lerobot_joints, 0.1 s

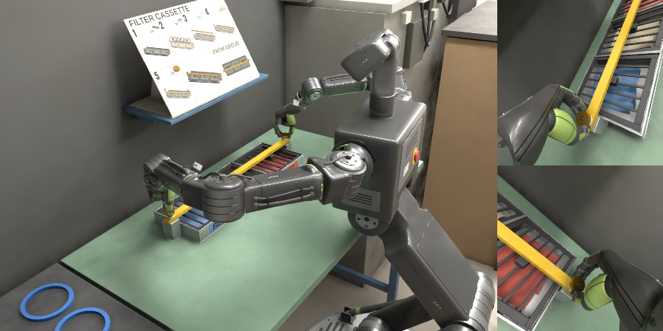R joints 88 75 -89 118 60 -63 52, 476 -316 97, 1 0 -100, 100 -1 1, 23, tips 14 28 124, 24 64 125, 6 66 126, -10 43 56, -22 42 51. L joints 104 60 -111 86 114 -48 -28, 547 302 99, 0 1 -100, -71 71 1, 23, tips 16 -27 124, 24 -65 125, 6 -66 125, -10 -43 56, -22 -42 51. Torso joints 363. Base. Camera -327 1231 915, 47 -74 -48, -86 -51 -5
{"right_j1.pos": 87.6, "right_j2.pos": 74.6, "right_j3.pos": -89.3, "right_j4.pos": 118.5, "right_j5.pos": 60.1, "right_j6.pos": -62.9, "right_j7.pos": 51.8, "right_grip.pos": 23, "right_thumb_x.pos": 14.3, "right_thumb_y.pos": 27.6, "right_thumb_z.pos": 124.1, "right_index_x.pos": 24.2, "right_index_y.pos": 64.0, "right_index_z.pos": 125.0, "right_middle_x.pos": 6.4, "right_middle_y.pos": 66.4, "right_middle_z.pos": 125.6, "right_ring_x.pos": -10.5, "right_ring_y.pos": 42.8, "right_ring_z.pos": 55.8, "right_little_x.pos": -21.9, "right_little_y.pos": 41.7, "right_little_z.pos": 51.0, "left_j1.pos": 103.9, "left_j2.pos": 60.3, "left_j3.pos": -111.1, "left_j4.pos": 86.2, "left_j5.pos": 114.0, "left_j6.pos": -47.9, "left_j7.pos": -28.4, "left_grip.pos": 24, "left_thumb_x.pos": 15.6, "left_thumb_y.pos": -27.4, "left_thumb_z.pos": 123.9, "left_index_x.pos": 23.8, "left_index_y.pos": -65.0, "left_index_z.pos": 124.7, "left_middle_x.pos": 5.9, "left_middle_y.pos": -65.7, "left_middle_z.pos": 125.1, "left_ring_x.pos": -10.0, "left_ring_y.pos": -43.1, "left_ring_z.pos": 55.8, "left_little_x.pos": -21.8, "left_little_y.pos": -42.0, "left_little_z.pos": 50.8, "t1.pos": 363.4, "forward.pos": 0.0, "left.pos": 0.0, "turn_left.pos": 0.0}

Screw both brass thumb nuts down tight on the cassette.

{"right_j1.pos": 87.3, "right_j2.pos": 72.6, "right_j3.pos": -88.7, "right_j4.pos": 119.8, "right_j5.pos": 55.7, "right_j6.pos": -69.6, "right_j7.pos": 63.1, "right_grip.pos": 8, "right_thumb_x.pos": 17.3, "right_thumb_y.pos": 43.6, "right_thumb_z.pos": 120.1, "right_index_x.pos": 22.2, "right_index_y.pos": 58.0, "right_index_z.pos": 124.0, "right_middle_x.pos": 5.5, "right_middle_y.pos": 57.3, "right_middle_z.pos": 122.6, "right_ring_x.pos": -10.7, "right_ring_y.pos": 43.1, "right_ring_z.pos": 55.6, "right_little_x.pos": -21.5, "right_little_y.pos": 41.7, "right_little_z.pos": 51.0, "left_j1.pos": 100.6, "left_j2.pos": 58.8, "left_j3.pos": -107.2, "left_j4.pos": 81.3, "left_j5.pos": 120.2, "left_j6.pos": -53.3, "left_j7.pos": -42.0, "left_grip.pos": 8, "left_thumb_x.pos": 14.6, "left_thumb_y.pos": -47.4, "left_thumb_z.pos": 117.9, "left_index_x.pos": 22.0, "left_index_y.pos": -57.5, "left_index_z.pos": 122.6, "left_middle_x.pos": 5.6, "left_middle_y.pos": -56.5, "left_middle_z.pos": 121.8, "left_ring_x.pos": -10.1, "left_ring_y.pos": -43.4, "left_ring_z.pos": 55.7, "left_little_x.pos": -21.2, "left_little_y.pos": -41.2, "left_little_z.pos": 51.5, "t1.pos": 363.4, "forward.pos": 0.0, "left.pos": 0.0, "turn_left.pos": 0.0}
